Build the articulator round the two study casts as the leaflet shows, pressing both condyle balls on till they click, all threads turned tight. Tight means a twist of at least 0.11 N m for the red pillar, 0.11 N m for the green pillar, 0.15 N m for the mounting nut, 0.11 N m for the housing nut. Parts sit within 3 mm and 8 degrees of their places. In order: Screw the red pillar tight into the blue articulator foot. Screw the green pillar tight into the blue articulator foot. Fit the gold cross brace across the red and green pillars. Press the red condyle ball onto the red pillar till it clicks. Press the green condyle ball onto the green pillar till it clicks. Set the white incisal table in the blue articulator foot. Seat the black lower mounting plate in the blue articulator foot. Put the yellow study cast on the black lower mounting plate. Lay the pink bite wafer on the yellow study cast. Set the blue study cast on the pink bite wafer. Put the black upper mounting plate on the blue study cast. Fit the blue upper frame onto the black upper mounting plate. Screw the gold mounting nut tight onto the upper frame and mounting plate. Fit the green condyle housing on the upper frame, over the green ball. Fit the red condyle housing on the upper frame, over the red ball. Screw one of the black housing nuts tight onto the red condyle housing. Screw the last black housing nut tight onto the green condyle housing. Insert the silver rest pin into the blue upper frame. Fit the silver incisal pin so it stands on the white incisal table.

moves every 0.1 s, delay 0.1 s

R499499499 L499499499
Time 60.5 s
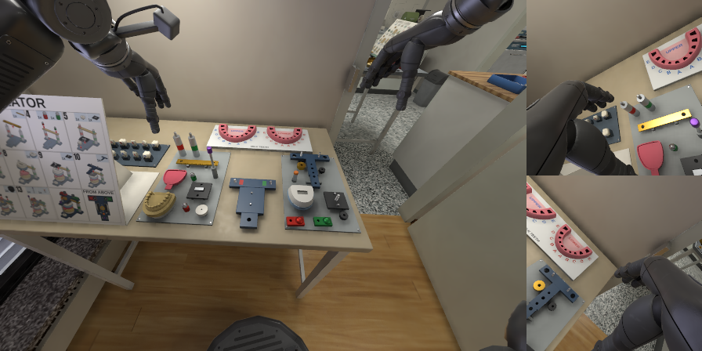C546 R566530350500600500479500598096t515488623i521606624m504606625r487607622l472604602e619524281 L442545345500600500521500402096t515512623i521394624m504394625r487393622l472396602e395533273

hold
Li501500500r500511501l500502501
R499498498 Li502500500m501500500r500542494l502524507
Lm502500500r502564467l506554496
Li502500500r503552448l507562468
Lr502525453l504539454
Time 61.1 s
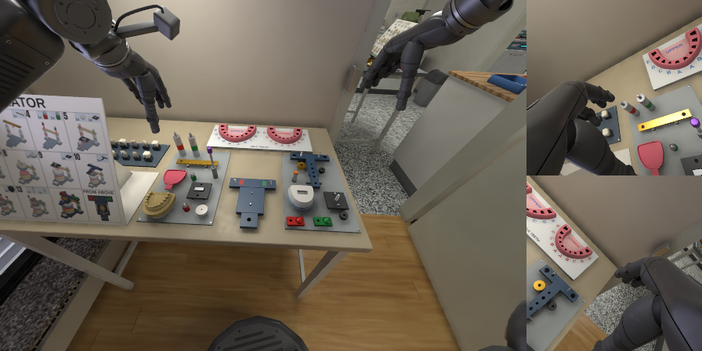C546 R566530350500600500479500598096t515488623i521606624m504606625r487607622l472604602e619524281 L442545345500600500521500402096t515512623i523395624m505394625r488435615l474421609e395533273

Lr501504475l502513465
Ll501500485
Li500502501r500500497l501500494
L498496500500498500500t500494501i500509501m500506500
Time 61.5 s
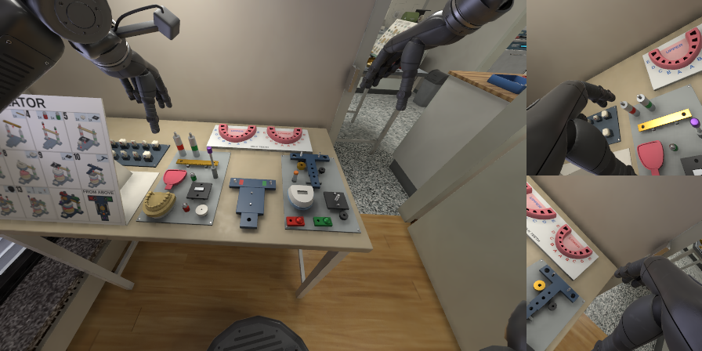C546 R566530350500600500479500598096t515488623i521606624m504606625r487607622l472604602e619524281 L442545345500600500521500402096t515512623i524395624m506394625r490460568l479462564e395533273

L497492503500495500500t500489501i500514501m500512500
L494497511500492500500t500488501i500512500m500512500
L491509520501489500500t500487500i500510499m500512500
L488523528500486500500t500487500i500511500m500512500
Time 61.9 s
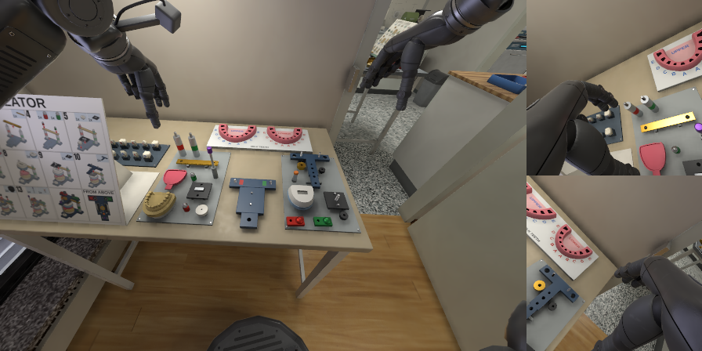C546 R566530350500600500479500598096t515488623i521606624m504606625r487607622l472604602e619524281 L441544347500600500527500404081t515502624i524408626m506404625r490460566l479461560e397532274

L485531532500484500500t500487500i500512500m500512500
L484534534501482500500t500487500i500513500m500512500
L484533534501482500500t500489500i500512500m500512500
L486530531501483500500t500490500i500505500m500511500
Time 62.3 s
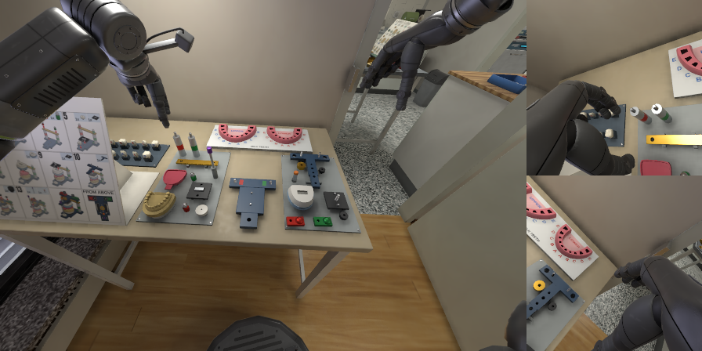C546 R566530350500600500479500598096t515488623i521606624m504606625r487607622l472604602e619524280 L436555359500600499546499411052t515487624i524422625m506418625r490460566l479461560e402536278

L488526527501485500500t500498500i500504500m500505500
L490521522501489501500t500498500m500504500
L492516516501491501500t500501500i500501500m500501500
L494510510501494500500t500492499i499504500m500505499r500499499l500499498
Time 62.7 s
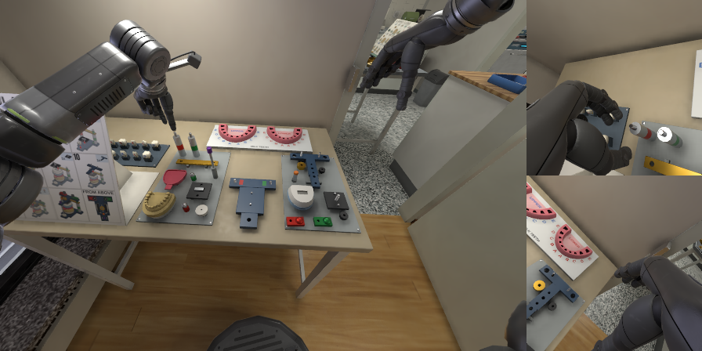C546 R566530350500600500479500598096t515488623i521606624m504606625r487607622l472604602e619524280 L431566370500600499563499422036t515480624i524429625m506428625r490460566l479461560e410540283

Lt500498500i500501500m501501500r500499500l500500499
Lt500494499i500503499m500503499l500500499
Lt500501500i500499500m500498500l500500501
hold
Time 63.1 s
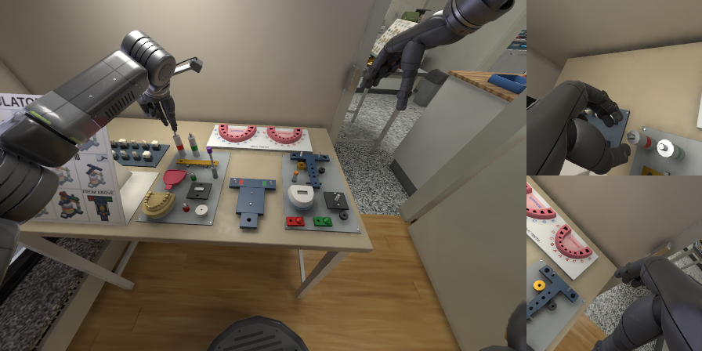C546 R566530350500600500479500598096t515488623i521606624m504606625r487607622l472604602e619524280 L429569373500600500567500426030t515476624i523431625m506431625r490459566l479461559e413541285

hold
hold
hold
L499498498
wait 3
L500508499e500501500
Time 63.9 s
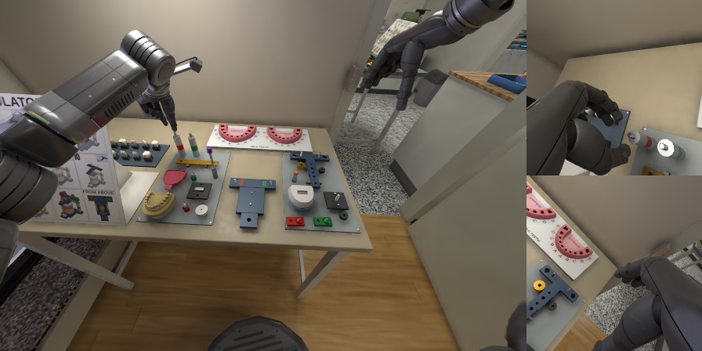C546 R566530350500600500479500598096t515488623i521606624m504606625r487607622l472604602e619524280 L429569373500600500567500426031t515476624i523430625m506429625r490459566l478461560e412540285

L501517500
L500523500
L500522500
L499518500
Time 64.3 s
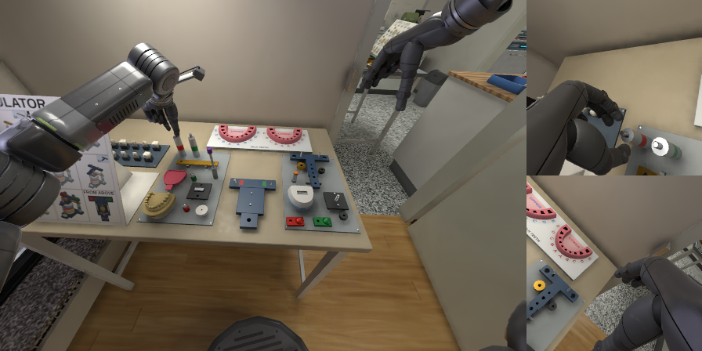C546 R566531350500600500479500598096t515488623i521606624m504606625r487607622l472604602e619524281 L430574374500600500567500426031t515476624i523430625m506429625r490459566l478461560e412543285

L500513499
L499507498
hold
hold
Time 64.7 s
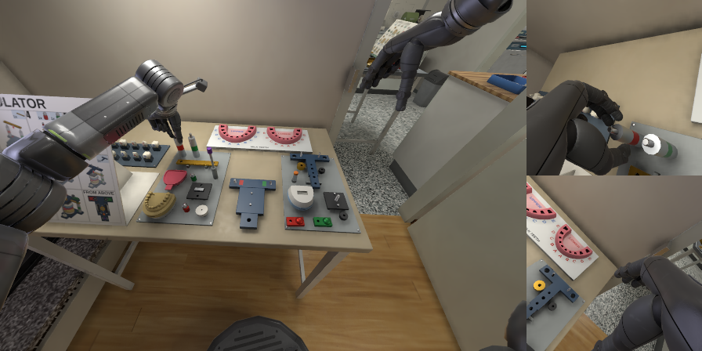C546 R566531350500600500479500598096t515488623i521606624m504606625r487607622l472604602e619524280 L430581374500600500567500426031t515476624i523430625m506429625r490459566l478461560e411546284

L499499499t500498500i500502500m500502500
Lt500496500i500505500m500504500
hold
Lt500497500i500505500m500504500
Lt500497500i500505500m500504500
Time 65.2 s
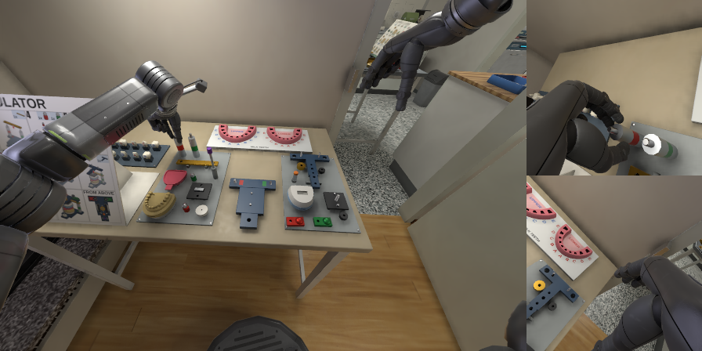C546 R566531350500600500479500598096t515488623i521606624m504606625r487607622l472604602e619524280 L430581374500600500567500426025t515473624i523434625m506433625r490459566l478461560e411546284

Li500505500m500504500
Lt500497500i500505500m500504500
Lt500497500m500504500
Lt500501500i500500499m500504500
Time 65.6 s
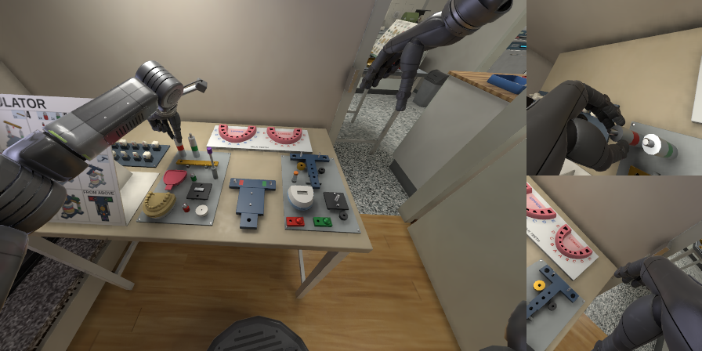C546 R566531350500600500479500598096t515488623i521606624m504606625r487607622l472604602e619524280 L430581374500600500567500426017t515471624i523439626m506438625r490459566l478461560e411546284

Lm500504500
Lt500495499i500504499m500501499l501500499
Lt501488498i499506499m500502499r500500497l501500497
Lt500491498i500505499m500500499
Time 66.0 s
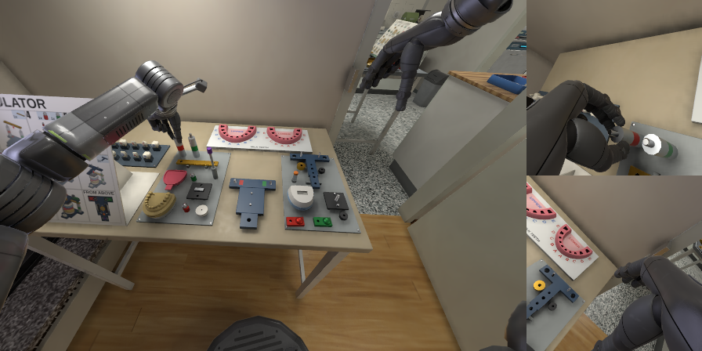C546 R566531350500600500479500598096t515488623i521606624m504606625r487607622l472604602e619524280 L430581374500600500567500426016t515472624i524440625m506439625r490459566l479461560e411546284

Li499505499m500502499r500500497
Lt501492497i499506498m500504498r500500497l501500497
Lt501491498
Lt502490498i499507498m500505498r500500497
Lr500500497l500500498
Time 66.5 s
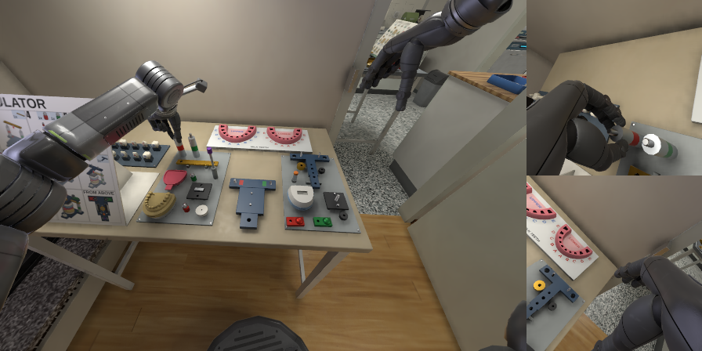C546 R566531350500600500479500598096t515488623i521606624m504606625r487607622l472604602e619524280 L430581374500600500567500426015t515470624i524441625m506439625r490460561l479461555e411546284

L499494499t502489497l500500498
L499486499r500499497l500500498
L500473499l500499498
L500463498500499500500
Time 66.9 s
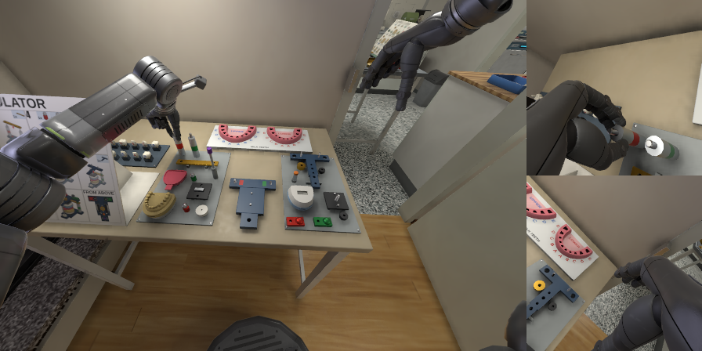C546 R566531350500600500479500598096t515488623i521606624m504606625r487607622l472604602e619524280 L430577374500600500567500426014t515470624i524441626m506439625r490459558l479461553e411545284

L500453498500498500500i498507497r500499498
L501445498500496500500t502487496i498508497m500505498l500499499e518467503
L507445493500495500500t502486496i498509497r499499499e519466502
L519450486500494500500r499499499
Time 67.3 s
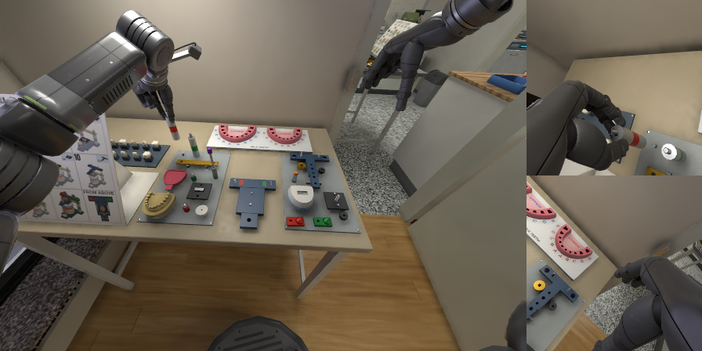C546 R566531350500600500479500598096t515488623i521606624m504606625r487607622l472604602e619524280 L430559373500600500570500428014t515470624i524441625m506439625r490458556l478459551e416536285

L531463477500494500500l500499500
L541478471500494500500
L547490467500494500500e509487499
L549494465500494500500e511478497
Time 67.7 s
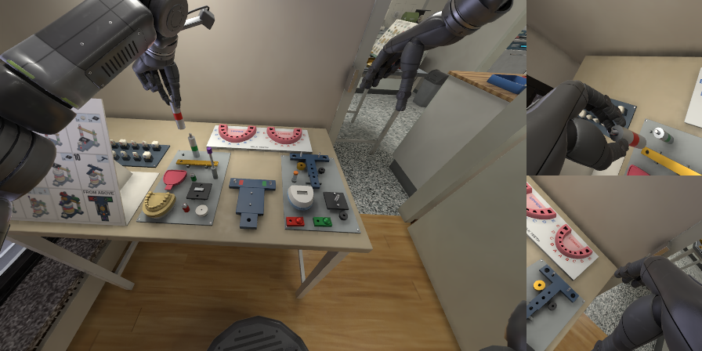C546 R566530350500600500479500598096t515488623i521606624m504606625r487607622l472604602e619524280 L443547365500600500575500434014t515470624i524441626m506439625r490457556l478458551e421527286

L549495465500494500500e514472495
Re500500500 L550495464499494500500e520471495
L549498464499494500500e524471494
L549498465499494500500e528470492
